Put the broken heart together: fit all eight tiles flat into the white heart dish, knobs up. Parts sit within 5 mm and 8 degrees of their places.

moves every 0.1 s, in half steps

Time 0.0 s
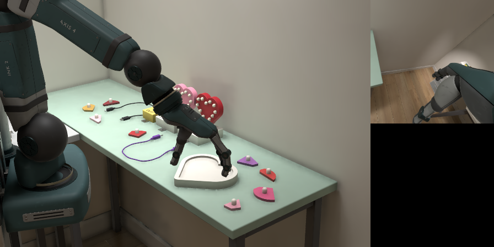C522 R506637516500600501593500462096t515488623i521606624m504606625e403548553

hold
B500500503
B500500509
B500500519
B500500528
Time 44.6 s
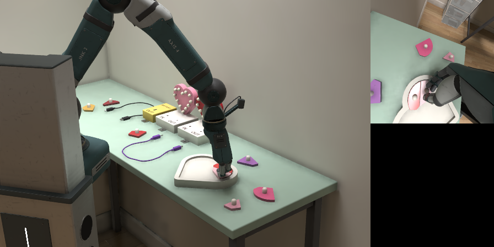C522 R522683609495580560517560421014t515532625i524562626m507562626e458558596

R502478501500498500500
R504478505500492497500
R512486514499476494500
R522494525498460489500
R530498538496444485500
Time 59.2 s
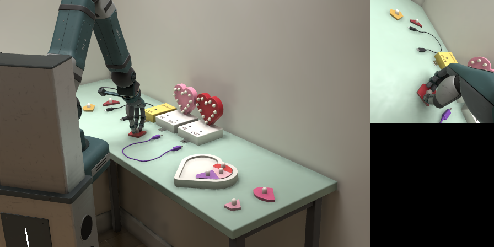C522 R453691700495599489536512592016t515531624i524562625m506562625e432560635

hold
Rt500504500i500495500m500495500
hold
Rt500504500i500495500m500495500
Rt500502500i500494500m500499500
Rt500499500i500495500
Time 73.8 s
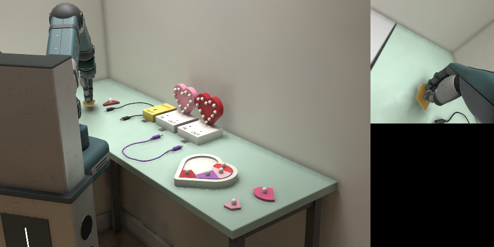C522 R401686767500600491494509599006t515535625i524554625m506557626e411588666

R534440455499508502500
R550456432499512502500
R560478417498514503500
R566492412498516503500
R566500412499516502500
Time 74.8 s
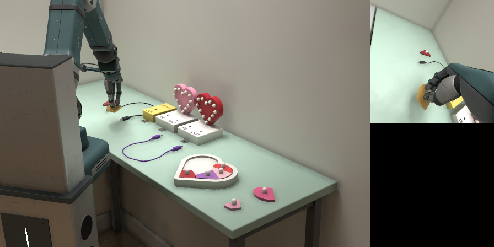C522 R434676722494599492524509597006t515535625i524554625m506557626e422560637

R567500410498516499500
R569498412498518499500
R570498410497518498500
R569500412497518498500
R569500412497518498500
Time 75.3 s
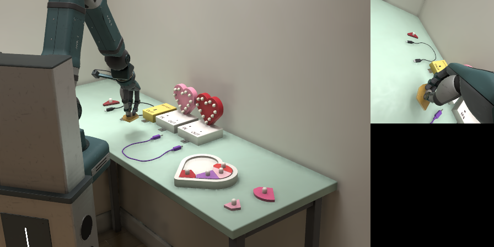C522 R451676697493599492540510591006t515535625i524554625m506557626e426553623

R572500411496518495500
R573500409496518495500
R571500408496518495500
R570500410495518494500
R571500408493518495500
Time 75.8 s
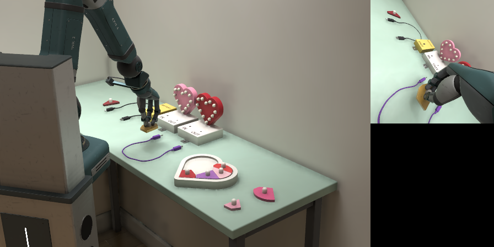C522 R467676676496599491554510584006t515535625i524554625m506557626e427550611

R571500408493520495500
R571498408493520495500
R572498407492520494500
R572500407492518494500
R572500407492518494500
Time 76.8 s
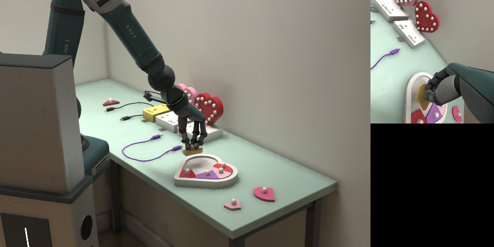C522 R503676626497598479582514556006t515535625i524554625m506557626e433549600

R546518437494512498500
R530530460
R517526480498502499500
R507516490
R501508496
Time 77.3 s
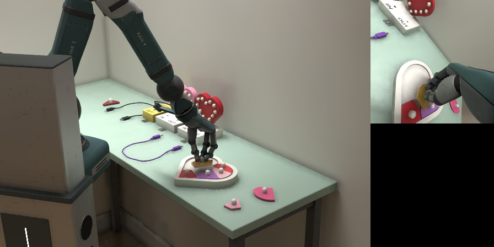C522 R509682619497597477584515552006t515535625i524554625m506557626e441552600

R501504498
R501502498500500500500
hold
R500500500
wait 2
R499504504497494498500
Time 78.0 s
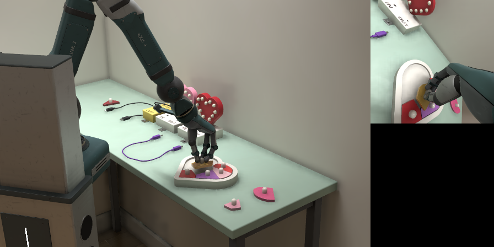C522 R509682619497597477584515552006t515535625i524554625m506557626e442552600

R497508508494488498500
R498512506496490499500
R500512503
R500510500
R500508500
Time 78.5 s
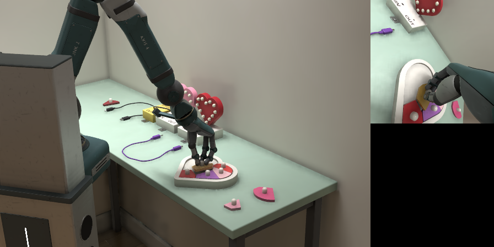C522 R509685620499597474581516557006t515535625i524554625m506557626e445553601

hold
R501504498i500499500
Rt500501500i500499500m500499500
Rt500499500i500501500m500501500
R500500500t500497500i500503500m500503500
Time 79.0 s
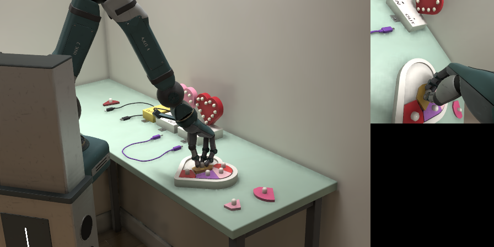C522 R509686619499597474581516556008t515533625i524555625m506558626e446553602

Rt500497500i500504500m500503500
Ri500504500
Rt500500499i500503500m500501500
Ri500502500m500500499
Rt500501500
R500500497t500501500i500501500
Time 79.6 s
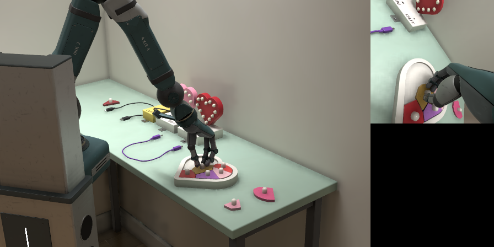C522 R509686619499597474581516556013t515532624i524560625m506561625e446553602

R499500494
R500500493498500499500
R501500491
R500496493
R500494497
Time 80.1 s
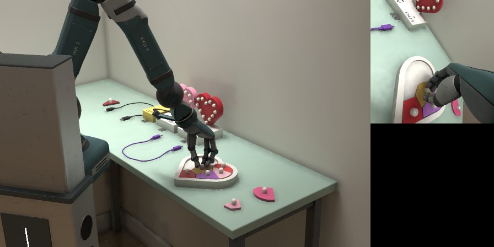C522 R509686618500596474581516556012t515533624i524560625m506561625e446553601

R500496500
hold
hold
hold
R500490500t500498500i500502500m500502500
R501482498
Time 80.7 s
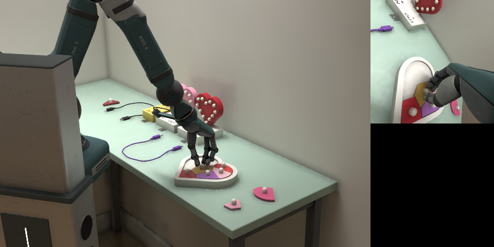C522 R509684618500596474581516556014t515532624i524561625m506562625e444553601

R502474494500502500500
R508472486502508501500
R518480464504520501500
R528494439507532500500
R540500418510542500500
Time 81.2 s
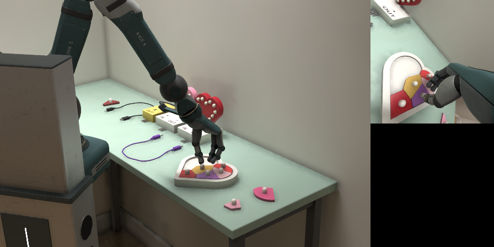C522 R512679610496597477588514545016t515531624i524562625m506563625e441551597

R546500406513550499500
R545500400513552499500
R545498397512550496500
R544502399512550496500
R541506402512548496500
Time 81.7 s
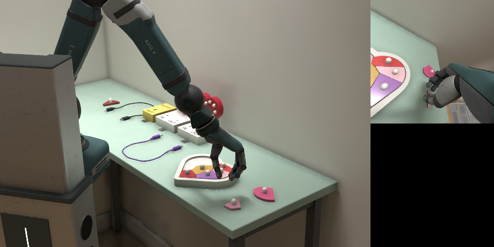C522 R525680584490599495599510496016t515531624i524562625m506563625e448554590

R532516420511538495500
R521526442507526497500
R511524466504514498500
R504516483501506498500
R500508493
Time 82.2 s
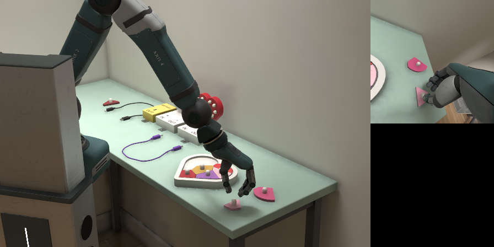C522 R530685573491600502597509479016t515531624i524562625m506563625e455558585

hold
hold
hold
R496512499
R493524500
R496528499
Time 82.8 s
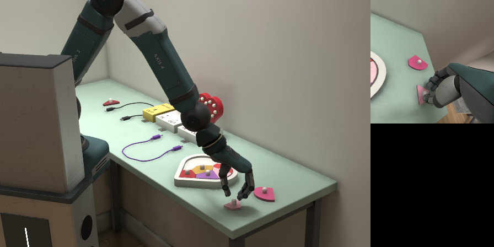C522 R529688573491600502597509480016t515531624i524562625m506563625e457559584

R498524499
R498516499
R500508500
R500504500
R500502500
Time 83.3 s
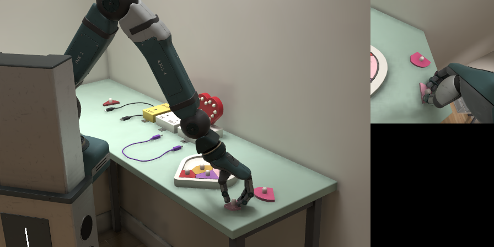C522 R529691573491600502597509480016t515531624i524562625m506563625e460561584

Rt500505500i500496500m500495500
hold
Rt500505500i500495500m500495500
R500502500t500505500i500495500m500495500
Rt500499500i499500500m500495500
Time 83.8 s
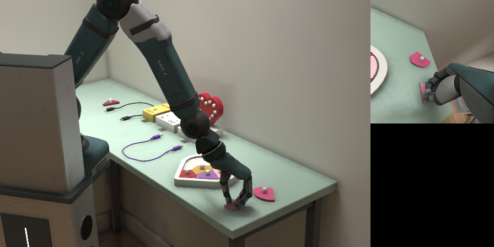C522 R529692573492600502597509479007t515535625i524558626m506557625e461561584

Rt500501500i499499500m500499500
Rt501505498i499498499m500499499
Rm500500499
hold
Rt500504499
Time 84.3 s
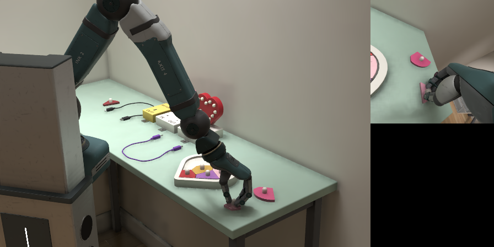C522 R529692573492600502598509480007t515535624i524558625m506556625e461561584

hold
hold
hold
R500500500
R500496500
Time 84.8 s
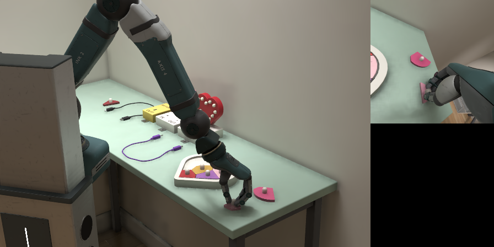C522 R529692573492600502597509479007t515535624i524558625m506556625e461561584

R500492500
R500486500
R499480502
R494460508499496502500
R488442521499490502500
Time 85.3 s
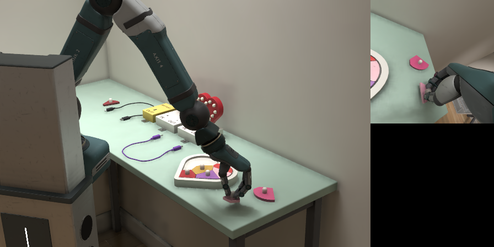C522 R528684574491600501598509482007t515535624i524558625m506556625e456558585

R475442546495482504500
R462454569494472505500
R455474586493464507500
R451492595493462507500
R450500597494460508500
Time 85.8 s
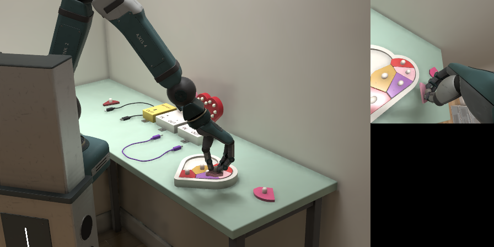C522 R516676594487599491599514510007t515535624i524558625m506556625e441551592

R449502598494460508500
R446502602495460507500
R446502602495460507500
R451504595495462507500
R455508586497466505500
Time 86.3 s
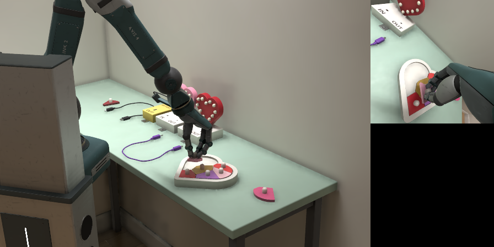C522 R503677617487597480587521544007t515535624i524558625m506556625e434549598

R468520563498476503500
R480532540499486502500
R490528522
R496516512500498500500
R499508504
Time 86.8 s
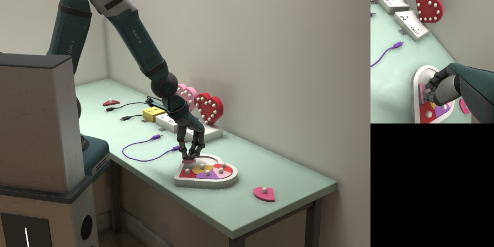C522 R499682624488597478582522552007t515535624i524558625m506556625e438551601

R499504502
R499502502
hold
hold
hold
R503502500499500502500
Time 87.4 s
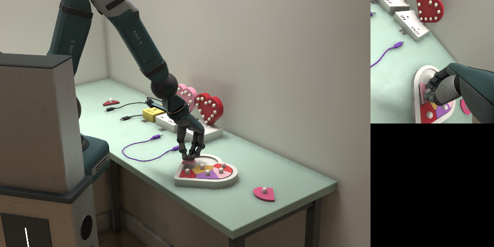C522 R499683625488597479582522552007t515535624i524558625m506556625e439551602

R503506500
R503510500
R500512500
R498510499
R498506499
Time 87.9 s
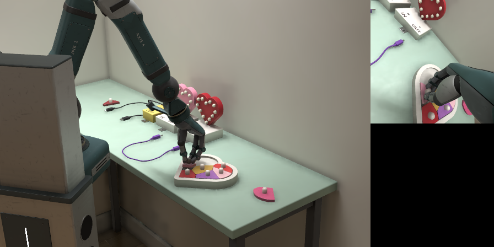C522 R499686625487597478582523552007t515535624i524558625m506556625e442552603

R500504497
R500504497t500503500i500499500
Rt500501500
R500502500t500499500i500501500m500501500
Rt500497500i500503500m500503500
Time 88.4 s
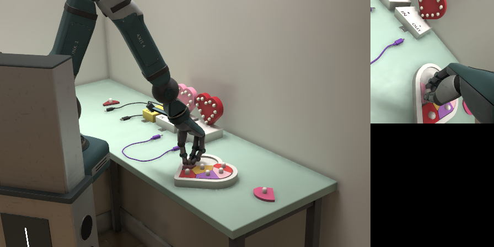C522 R499686624487597478582523552008t514534625i524558625m506557625e443552603

hold
Ri500502500
Rt500500499m500502500
R498500496t500501500
R496500495
R495500494
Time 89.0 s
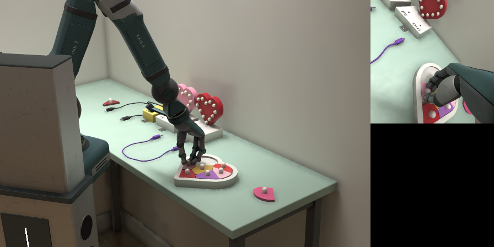C522 R499686624487597478582523552012t514533625i524561625m506561625e442552603

R495498494
R496496495
R500492497500500500500i500499500
hold
hold
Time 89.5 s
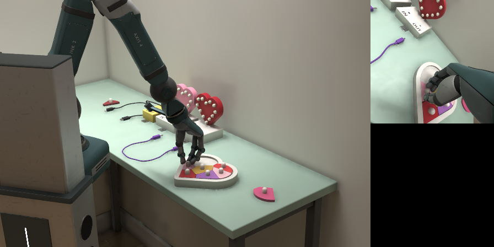C522 R498685623487597478582523552012t514533625i524560626m506561625e441551602

Rt501500500
hold
R500498500t500498500i500502500m500502500
R500490500
R499482502
R497474508500498500500i500501500
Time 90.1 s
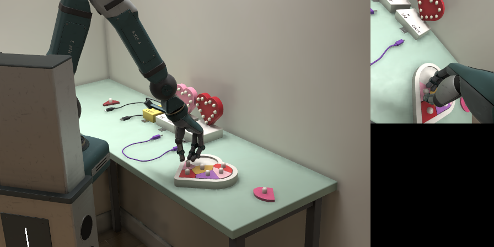C522 R498682623487597478582523552016t515531625i524562626m506563625e439551601

R492472519502496501500
R479482544504492501500
R465494571506488502500
R455500588506484502500
R451500598508482503500
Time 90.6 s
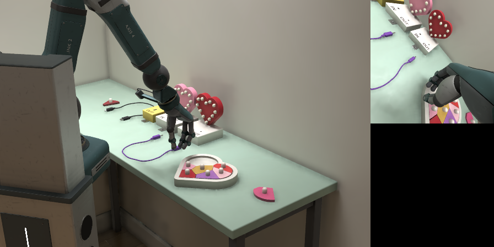C522 R490679639488597480576522562016t515531625i524562626m506563625e433550603

R448500603508482503500
R448500605508482503500
R446500606508482503500
R446502606508484503500
R445500608507484505500
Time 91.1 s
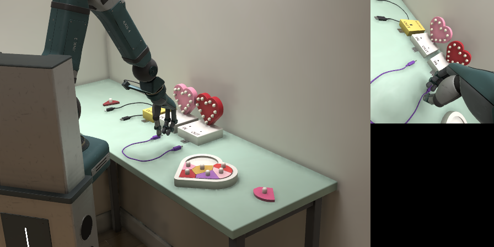C522 R477679666489598484564519575016t515531625i524562626m506563625e432551611

R445500608507482505500
R444500605505482503500
R444500605505482503500
R445502603506484502500
R445502603506484502500
